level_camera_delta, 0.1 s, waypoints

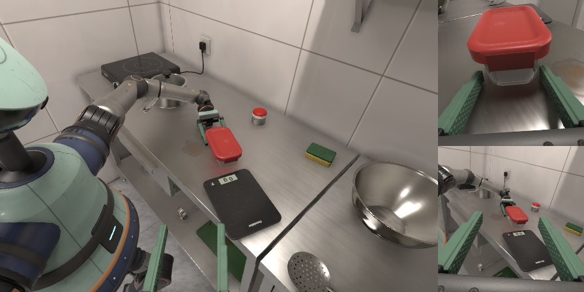R -33 353 190, 1 7 100, 100 -7 0, 80. L 8 607 719, 31 29 -91, -95 0 -32, 80. Camera 622, 2 66 75, 100 -3 0

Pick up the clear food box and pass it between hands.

R500500500 L506501481500500500500
